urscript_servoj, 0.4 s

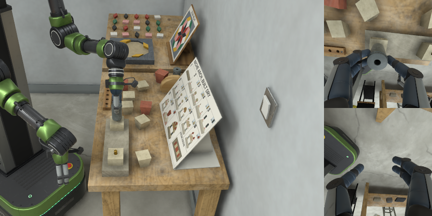R joints -4 23 49 18 -104 37, 517 -175 734, 0 -10 -99, 84 -54 6, 65, tips 0 -42 145, 12 40 146, -12 40 146. L joints -6 7 100 27 -78 137, 546 123 904, -1 1 -100, 64 -77 -2, 34, tips 0 26 144, 12 -25 146, -12 -25 146. Torso joints 693. Base. Camera 1279 -694 1772, -42 66 -62, 82 57 7
servoj([-0.0640, 0.4030, 0.8507, 0.3130, -1.8191, 0.6532]) # right
rq_move(124) # right
set_thumb([0.000, -0.042, 0.145]) # right
set_index([0.012, 0.040, 0.146]) # right
set_middle([-0.012, 0.040, 0.146]) # right
servoj([-0.1113, 0.1239, 1.7386, 0.4633, -1.3549, 2.3921]) # left
rq_move(187) # left
set_thumb([0.000, 0.026, 0.144]) # left
set_index([0.012, -0.025, 0.146]) # left
set_middle([-0.012, -0.025, 0.146]) # left
set_torso([0.693])
set_base([0.000, 0.000, 0.0000])

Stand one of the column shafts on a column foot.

rq_move(123) # right
set_index([0.012, 0.041, 0.146]) # right
set_middle([-0.012, 0.041, 0.146]) # right
servoj([-0.1110, 0.1197, 1.7114, 0.4666, -1.3281, 2.3779]) # left
rq_move(217) # left
set_thumb([0.000, 0.013, 0.140]) # left
set_index([0.012, -0.014, 0.143]) # left
set_middle([-0.012, -0.014, 0.144]) # left
set_base([0.000, 0.000, 0.0001])
